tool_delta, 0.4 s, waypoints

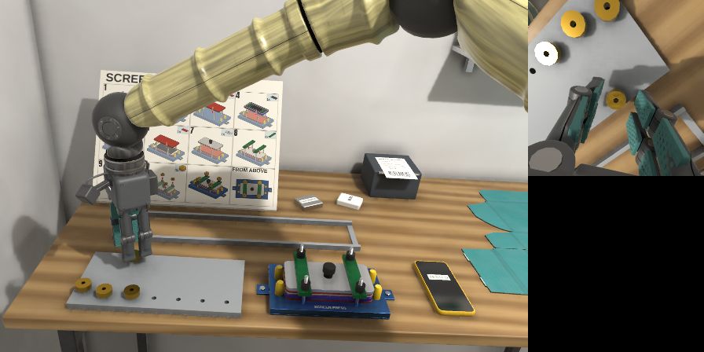R -207 482 651, 1 100 -2, -54 2 84, 40. Base. Camera 533, 3 46 89, 100 -7 0

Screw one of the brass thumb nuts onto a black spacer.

R500500515500500500500 B500500500
